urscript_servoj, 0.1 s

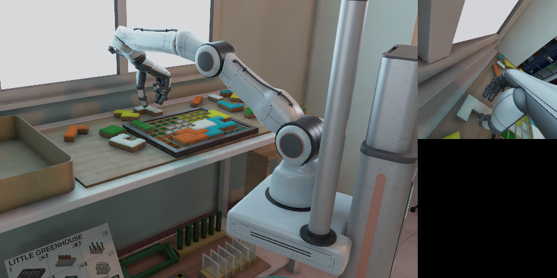R joints 8 55 40 -72 109 62, 768 -232 67, -1 0 -100, -22 -98 0, 46, tips 21 33 176, 33 100 178, 9 100 178, -14 57 94, -31 55 85. Torso joints 360. Base. Camera -276 1069 570, 47 -80 -37, -85 -52 4
servoj([0.1341, 0.9534, 0.6993, -1.2536, 1.8982, 1.0749])
rq_move(169)
set_thumb([0.021, 0.033, 0.176])
set_index([0.033, 0.100, 0.178])
set_middle([0.009, 0.100, 0.178])
set_ring([-0.014, 0.057, 0.094])
set_little([-0.031, 0.055, 0.085])
set_torso([0.360])
set_base([0.000, 0.000, 0.0000])

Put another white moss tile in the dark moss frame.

servoj([0.1347, 0.9482, 0.7090, -1.2479, 1.8881, 1.0829])
set_thumb([0.022, 0.032, 0.176])
set_middle([0.009, 0.100, 0.177])
set_little([-0.030, 0.055, 0.084])
